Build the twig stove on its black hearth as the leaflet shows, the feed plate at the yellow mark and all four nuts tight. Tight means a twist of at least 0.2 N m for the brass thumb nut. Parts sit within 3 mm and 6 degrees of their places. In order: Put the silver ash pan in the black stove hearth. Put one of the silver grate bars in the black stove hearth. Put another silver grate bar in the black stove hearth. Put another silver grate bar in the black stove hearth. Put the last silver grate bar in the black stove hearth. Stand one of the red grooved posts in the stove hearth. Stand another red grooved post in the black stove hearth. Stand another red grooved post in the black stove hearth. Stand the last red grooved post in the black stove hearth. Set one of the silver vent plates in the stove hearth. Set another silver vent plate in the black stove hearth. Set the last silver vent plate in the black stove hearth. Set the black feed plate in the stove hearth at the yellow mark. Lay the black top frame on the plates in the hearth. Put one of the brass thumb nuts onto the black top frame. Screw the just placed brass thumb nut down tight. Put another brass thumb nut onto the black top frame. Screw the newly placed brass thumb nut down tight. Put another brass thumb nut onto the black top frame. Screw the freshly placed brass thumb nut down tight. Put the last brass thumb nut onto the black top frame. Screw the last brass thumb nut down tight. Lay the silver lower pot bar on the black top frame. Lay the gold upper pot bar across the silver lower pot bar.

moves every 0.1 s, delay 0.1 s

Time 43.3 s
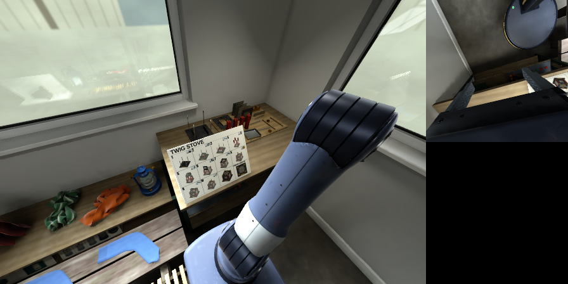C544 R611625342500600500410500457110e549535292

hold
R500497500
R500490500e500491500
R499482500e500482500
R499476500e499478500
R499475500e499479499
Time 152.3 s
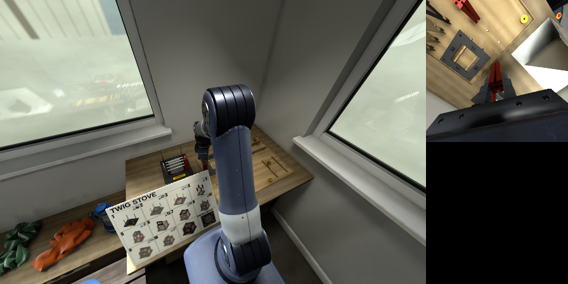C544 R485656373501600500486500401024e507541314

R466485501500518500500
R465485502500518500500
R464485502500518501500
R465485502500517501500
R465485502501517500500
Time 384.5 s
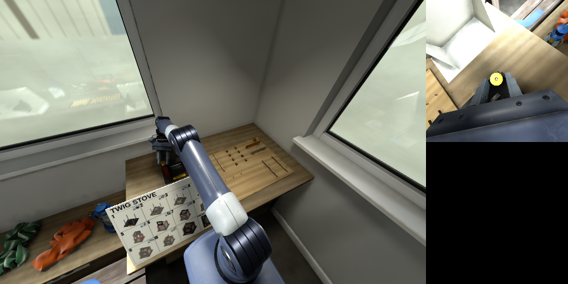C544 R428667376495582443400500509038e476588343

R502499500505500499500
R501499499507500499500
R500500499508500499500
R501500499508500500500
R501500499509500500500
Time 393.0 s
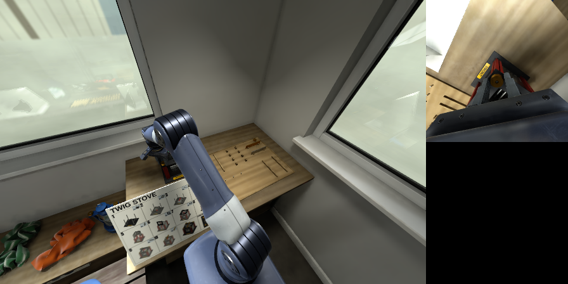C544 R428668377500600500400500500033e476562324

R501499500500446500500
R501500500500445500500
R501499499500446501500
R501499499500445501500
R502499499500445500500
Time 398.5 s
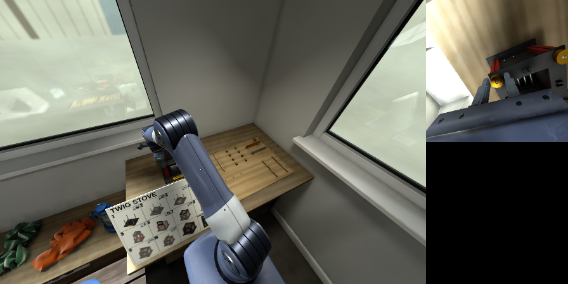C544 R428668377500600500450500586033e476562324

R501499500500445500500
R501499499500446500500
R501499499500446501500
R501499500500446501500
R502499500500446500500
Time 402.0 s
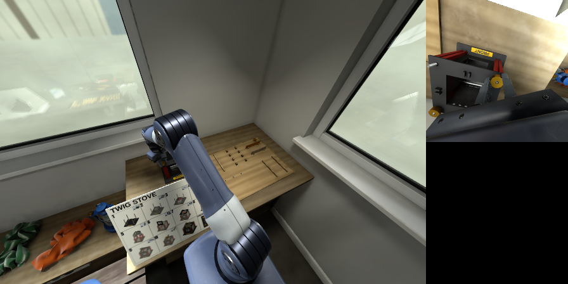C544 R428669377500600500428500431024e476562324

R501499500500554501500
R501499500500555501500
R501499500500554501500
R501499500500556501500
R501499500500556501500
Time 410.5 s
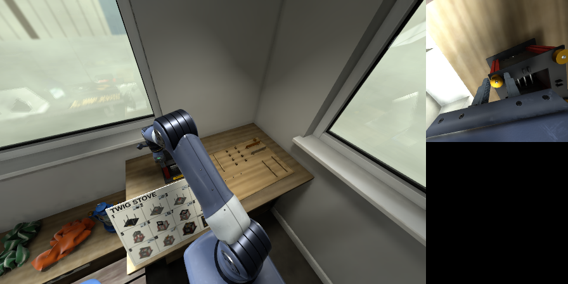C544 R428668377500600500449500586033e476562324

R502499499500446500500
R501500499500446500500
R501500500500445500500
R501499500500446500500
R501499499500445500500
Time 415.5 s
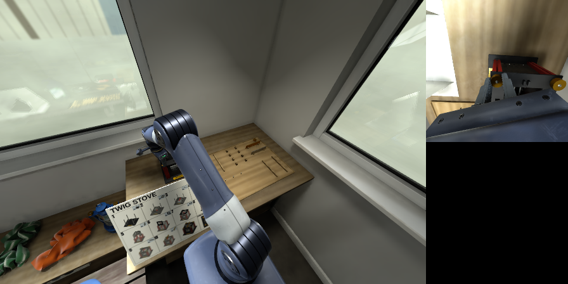C544 R428669377500600500435500576024e476562324

R501498499500522500500
R501498499500515500500
hold
hold
hold
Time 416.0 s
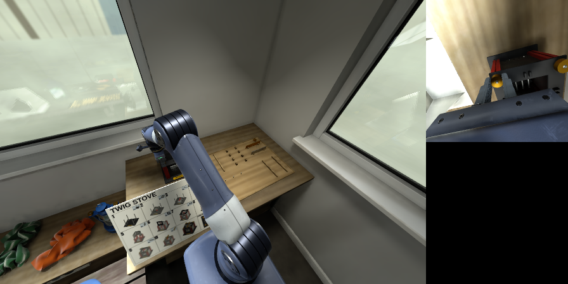C544 R428669376500600499455501589024e476562324

hold
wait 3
R501497499500511500500
R501497499500521500500
R501498499500525500500
R502498499500524500500
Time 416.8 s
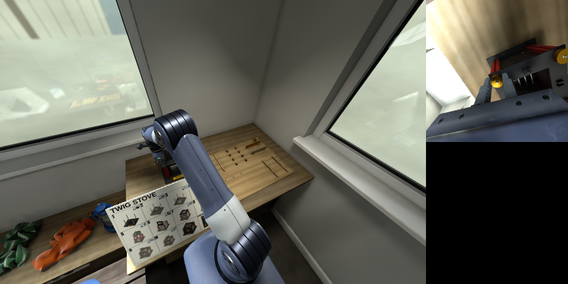C544 R428668376500600500478501598026e476562324

R502498499500515500500
hold
hold
R501499499500513500500
R501499499500525500500
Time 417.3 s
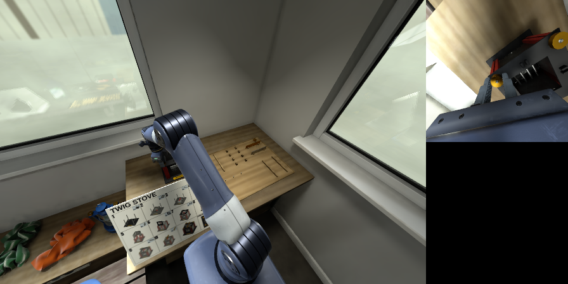C544 R428668376500600500498500600026e476562324

R501499499500529500500
R502499499500527500500
R502499499500517500500
hold
hold
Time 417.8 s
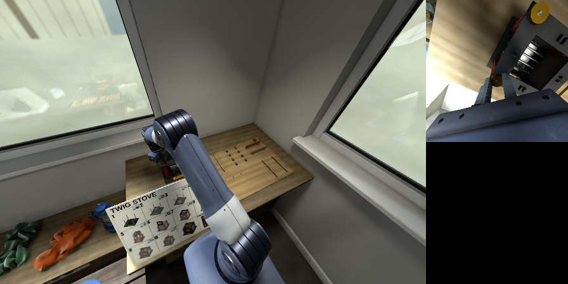C544 R428668376500600500534500594025e476562324

R501499499500515500500
R501499499500527500500
R501499499500520501500
hold
hold
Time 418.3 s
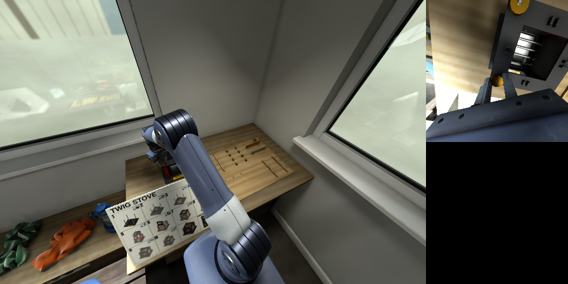C544 R428668376500600500557500582026e476561324

hold
hold
hold
R500500499
hold
hold
R500500499500500500510
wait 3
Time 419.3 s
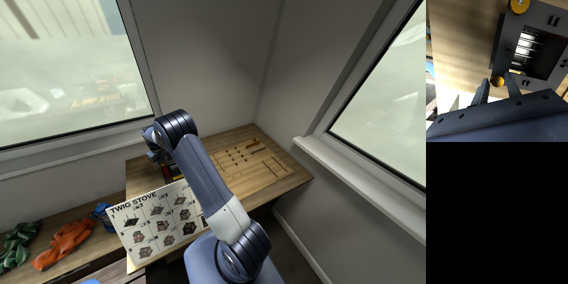C544 R428669376500600500557500582036e476562324

R502499500
hold
hold
hold
R501494499
R501487499
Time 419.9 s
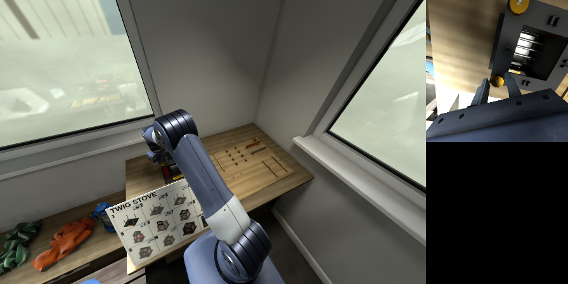C544 R428668376500600500557500582036e476562324

R501478499
R502473499
R503476498
R503484498
R502492499
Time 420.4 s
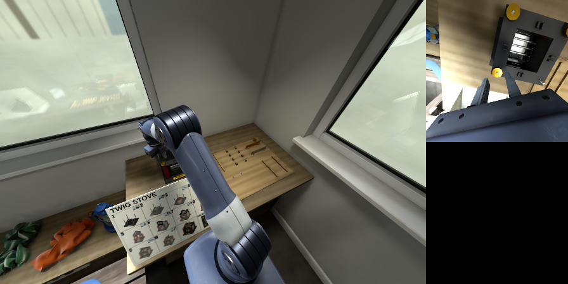C544 R429657376500600500557500582036e479556320

hold
hold
R501499499 B500499500
B500493500
B500481500
B500468500
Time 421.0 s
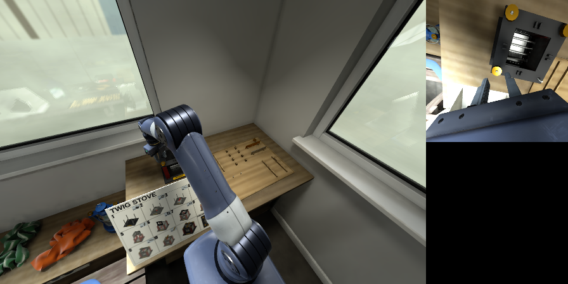C544 R429656376500600500557500582036e480556320

B500456500
B500447500
B500441500
B501438500
B501439500
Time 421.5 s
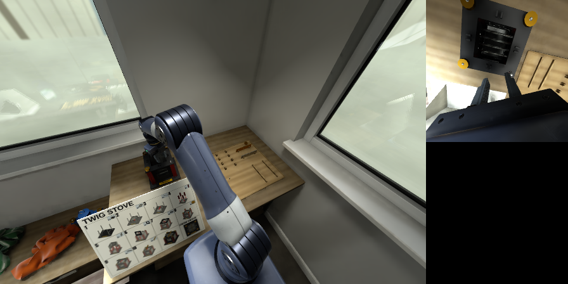C544 R429656376500600500557500582036e479556320

B500442500
B500450500
B500459500
B500472500
B500484500
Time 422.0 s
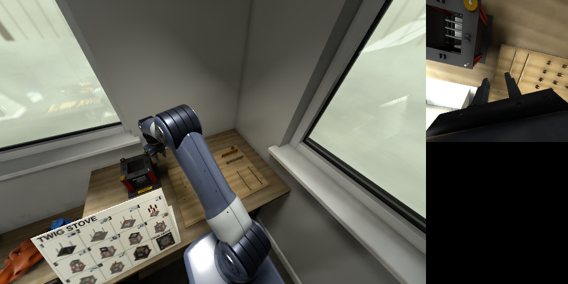C544 R429656376500600500557500582036e479556320

hold
hold
hold
hold
hold
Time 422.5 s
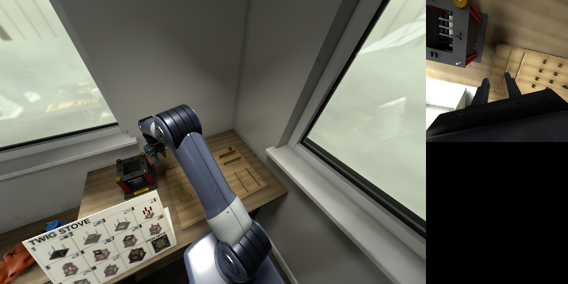C544 R429656376500600500557500582036e479556320

hold
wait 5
R505501502500497500506
R510502505500494500500
R517505509500489500500
R523507512500484500500
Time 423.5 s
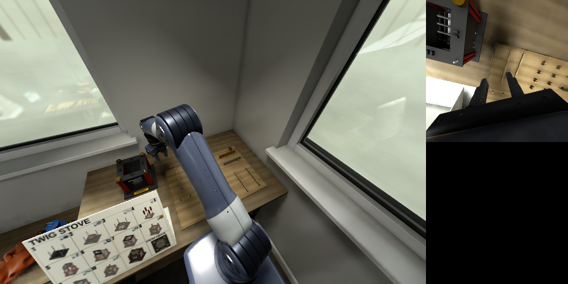C544 R431657377500600500553500585042e480556321

R526509514500482500500
R526508515500482500500
R527509516500482500500
R527509516500482500500
R527509515500482500500
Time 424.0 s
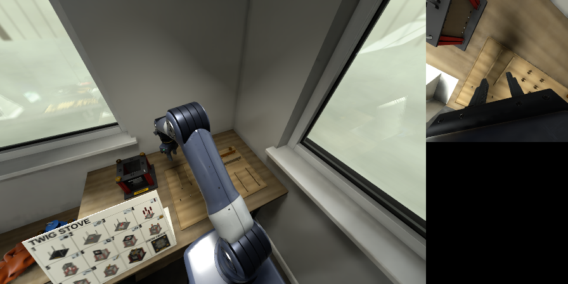C544 R445662386500600499520501598042e486558327

R527508514500482500500
R527508515501481500500
R527509516501481500500
R526509515500482500500
R526508515500482500500
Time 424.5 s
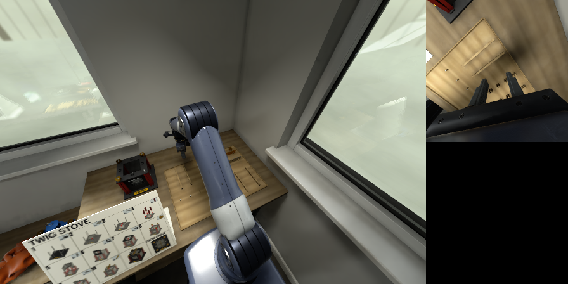C544 R458667394500600500488500599042e491559332

R526508515500482500500
R526509515500481500500
R526509515500482500500
R527508516501482500500
R526508515501482500500
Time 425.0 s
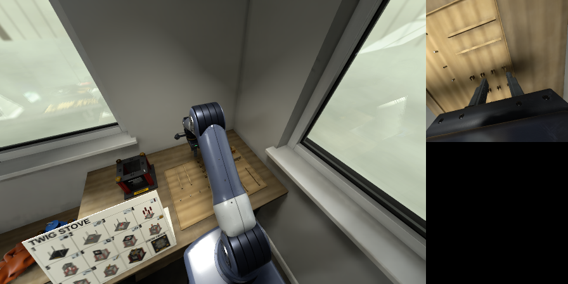C544 R473673403500600499451501587042e498564339

R526509514500482500500
R526509515500481500500
R527509515500481500500
R526508515500482500500
R526508514500482500500
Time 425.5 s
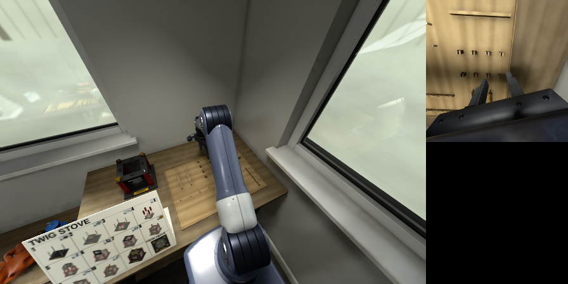C544 R486678411500600499426500567042e504569344

R526508515501482500500
R526509515501482500500
R526509515500481500500
R526509515500481500500
R526508515501482500500
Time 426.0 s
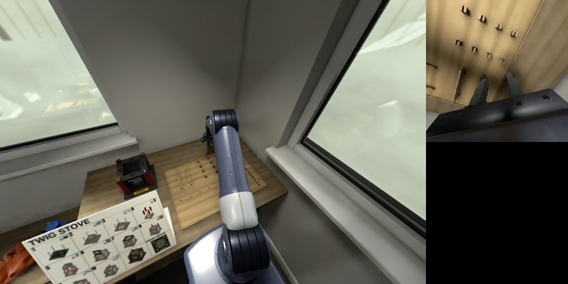C544 R501683420499600499406500535042e512578351

R526508515501482500500
R526509515500482500500
R526509515500482499500
R526508515500482499500
R526508515501481500500
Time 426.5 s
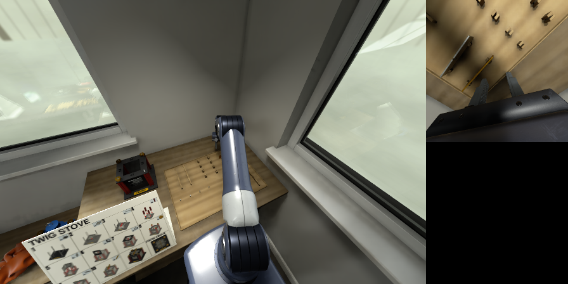C544 R514688428500600499400500504042e518586355

R526509515501481500500
R526509515500482500500
R525509514500482500500
R523508513500483500500
R517505510500488500500
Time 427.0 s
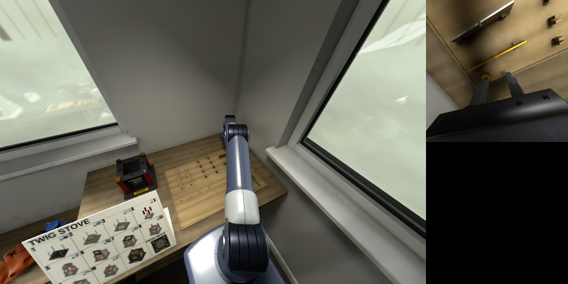C544 R528693437500600499405500469042e526599360

R512503506501492500500
R505501503501496500500
hold
R500499499
hold
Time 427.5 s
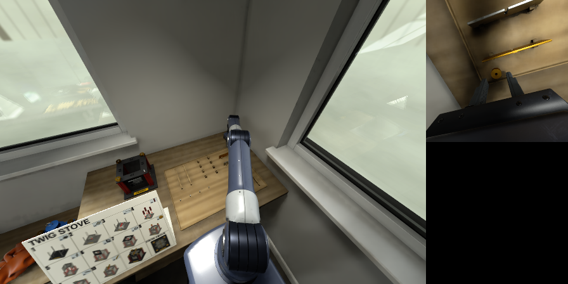C544 R534695440500600499410499456042e529607361

hold
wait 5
R499499499
hold
hold
hold
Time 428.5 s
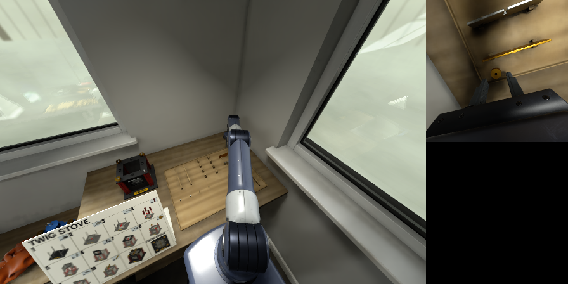C544 R533695440500600499410500457042e528606361

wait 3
R501504499
R502509499
R502514499
R501516499
R500515499
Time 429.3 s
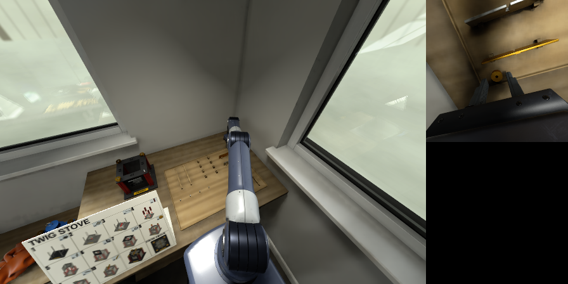C544 R534701440500600499410499457042e529611361

R500510499
R500505499
R500501500
hold
R500499499500500500460
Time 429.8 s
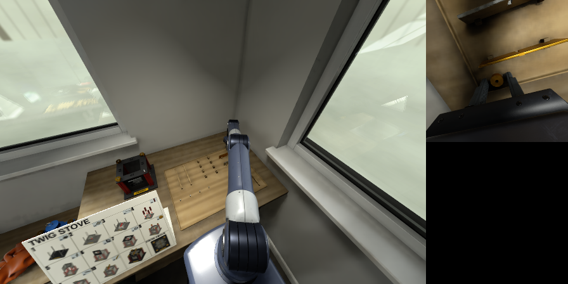C544 R534704440500600499410500457042e529614362

R500499499500500500460
R500499499500500500462
hold
hold
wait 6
R500491499
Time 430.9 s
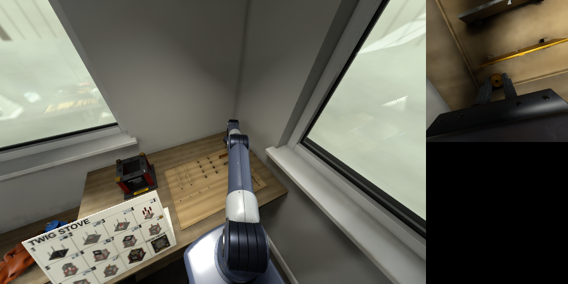C544 R534704440500600499410499457026e529614362

R499483498500499500500
R493479495500496500500
R485480490500493500500
R476483485500488500500
R469487481500484500500
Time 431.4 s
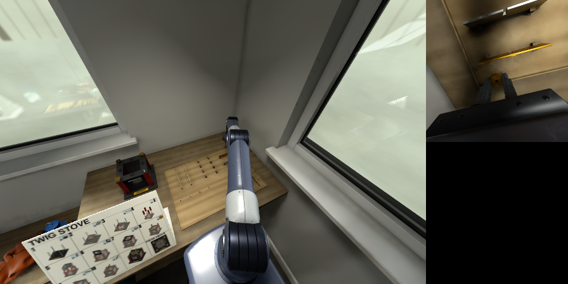C544 R529696437500600499414500449026e525600360

R465488478500482500500
R464488478500481500500
R463488477500481500500
R464488478500481500500
R464488478500481500500
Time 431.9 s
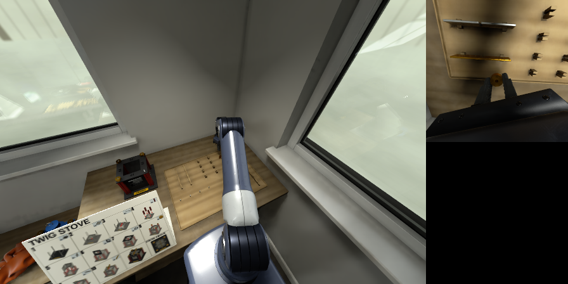C544 R510690426500600500436500423026e515583354

R464488478500482500500
R463488477500481500500
R465488478499481500500
R464488478499481501500
R464489478500482501500
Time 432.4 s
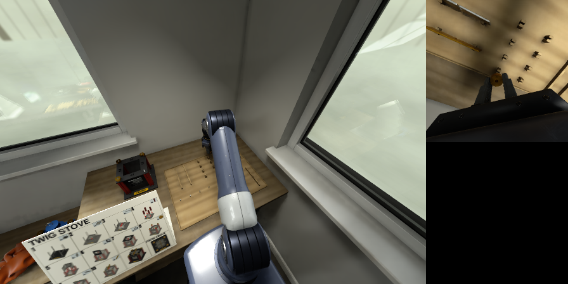C544 R492684415501600500465500406026e506574348

R464488477500481500500
R464488478500481500500
R464488478500481500500
R465489478500481500500
R465488478500482500500
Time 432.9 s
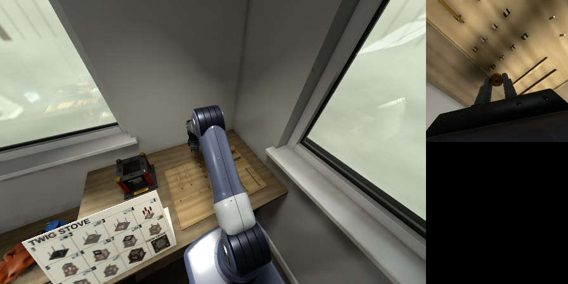C544 R470678402501600500504500400026e494566339

R465488478499482501500
R463488478500481501500
R464489478500481500500
R465488478500481500500
R464487478500481500500
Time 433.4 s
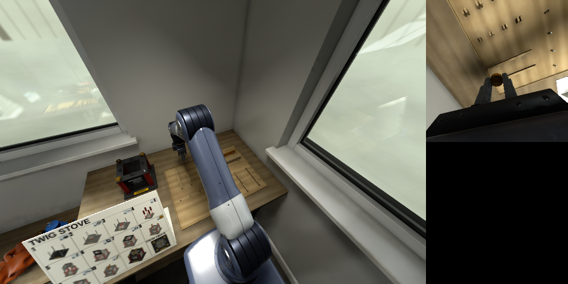C544 R450672391501600500539500408026e485562331

R465488478500482500500
R464488477500481500500
R465488478500481501500
R465488478499481501500
R465488478499481500500
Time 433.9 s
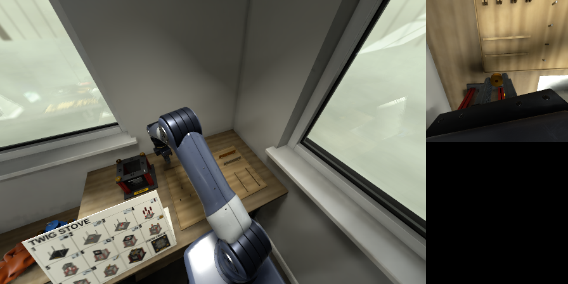C544 R430665379500600500569500428026e476561324

R464489478500481500500
R465489478500482501500
R466488478500482501500
R470491481500484500500
R477496486500487500500
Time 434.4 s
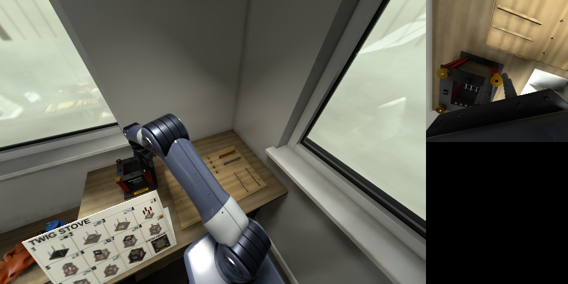C544 R410660367500600500590500456026e467563317

R487505492500492500500
R495511496
R500508499500499501500
hold
hold
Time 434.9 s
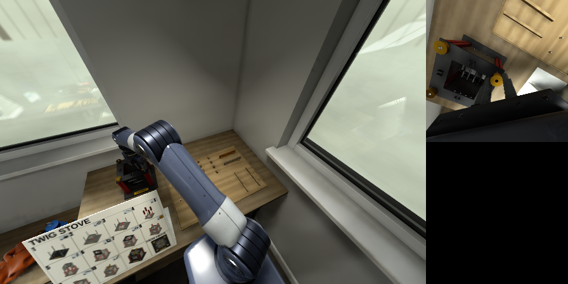C544 R405663364500600500594500466026e465566317

R501499499
hold
hold
R502499500
R503499500
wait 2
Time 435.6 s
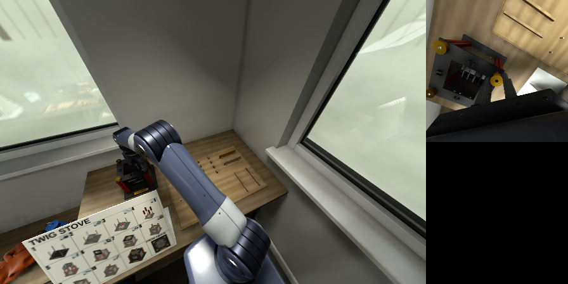C544 R405663364500600500594500466026e465566317

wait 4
R502502500
R502504500
R502505500
R501505499
R501503499
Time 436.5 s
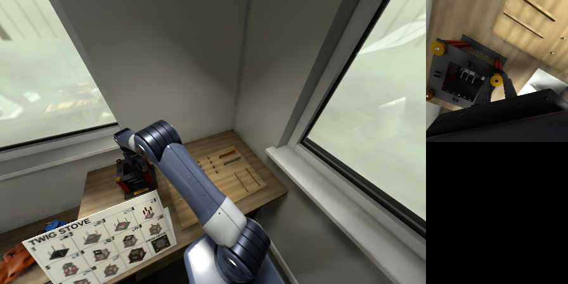C544 R405665365500600500594500466026e464567318

hold
hold
R502501500
R502503500
R501504499
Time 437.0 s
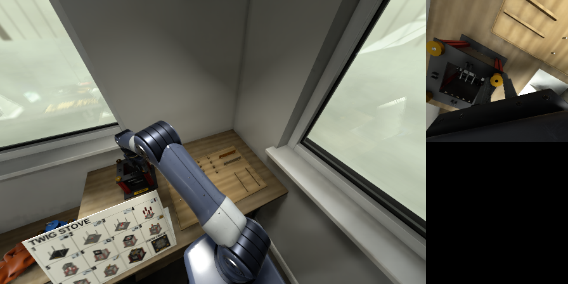C544 R405667364500600500594500466026e464567318

R501503499500502500500
R501501500500514500500
R502501500500529500500
R502501500500541500500
R502501499500548500500
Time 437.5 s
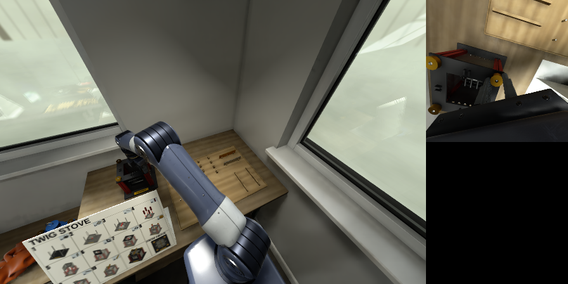C544 R405668365500600500574500433025e464568318

R502501499500550500500
R503500499500550500500
R503500498500552500500
R503500498500551500500
R502500498500552500500
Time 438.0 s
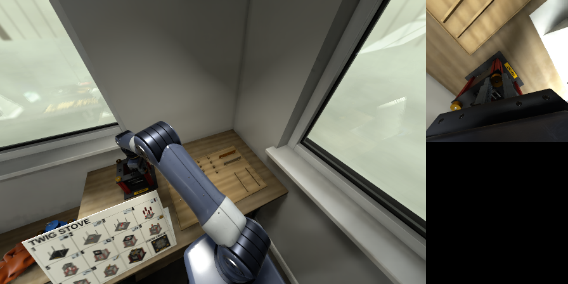C544 R405668365500600501488501401024e464568318

R502500498500552500500
R502500497500551500500
R502500497500551500500
R502500497499551500500
R502500497499552500500
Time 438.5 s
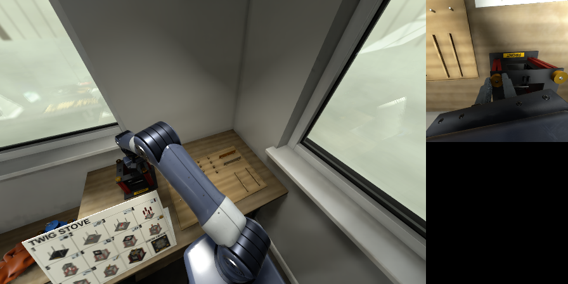C544 R405668365501600500411501454024e464568318

R502500497500551500500
R501500497500551500500
R501500497500552501500
R501500497500552501500
R501500497499552501500
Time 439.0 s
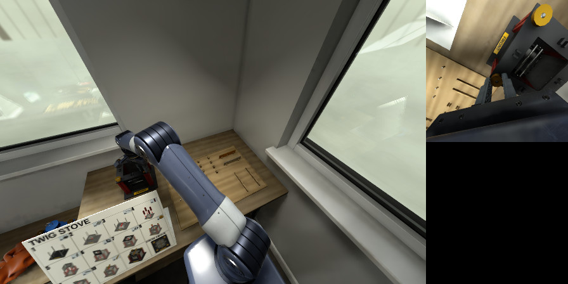C544 R405668365501600500412501547024e464568318

R501500497499551501500
R501500497500550500500
R500500497500551500500
R500500497500551501500
R500500497500551501500
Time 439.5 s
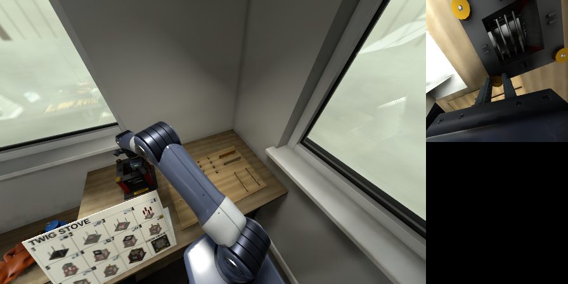C544 R405668365501600500489500599024e464568318

R500500497500544500500
R500500498500535500500
R500500498500520501500
hold
R500500498500501500500
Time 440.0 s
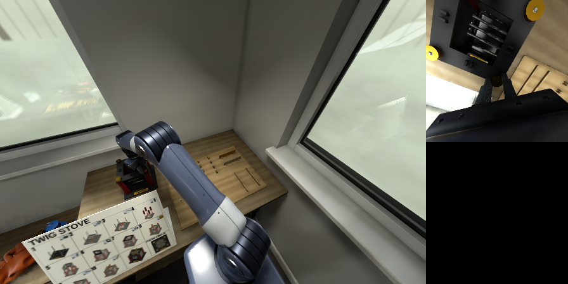C544 R405668365500600500540500592024e464568318

hold
hold
R500500498500485500510
R500500498500469500509
R501500498500458500500
R502499499500450500500
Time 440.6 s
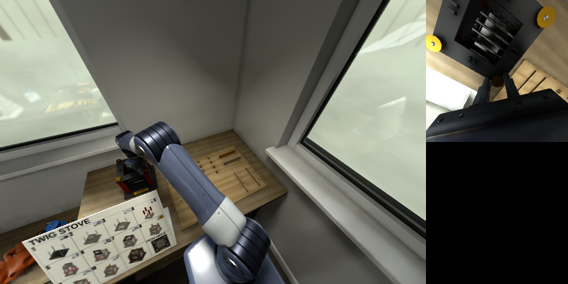C544 R405668364501600500511500599033e464568318

R501499500500445500500
R501499500499445500500
R502499500499445500500
R502499500500446500500
R501499499500445500500
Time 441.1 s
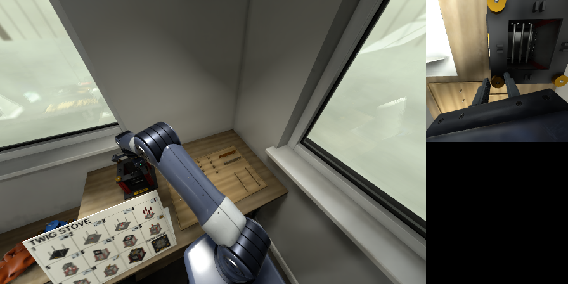C544 R405668364501600500421501562033e464568318

R501499499500445500500
R502499500500445500500
R502499500499446500500
R501499500499446500500
R501499500500445500500
